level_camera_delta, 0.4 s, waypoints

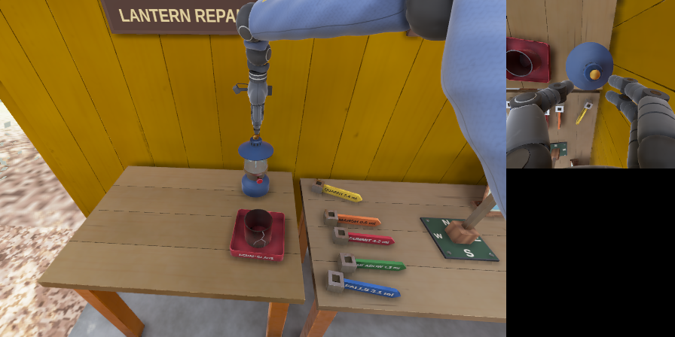R 15 424 808, -1 99 15, 3 -15 99, 59, tips 0 -41 176, 15 40 178, -15 39 178. Camera 801, 0 63 78, 100 0 0

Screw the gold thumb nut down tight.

R502474476520500504501t500499500i500500500m500501500
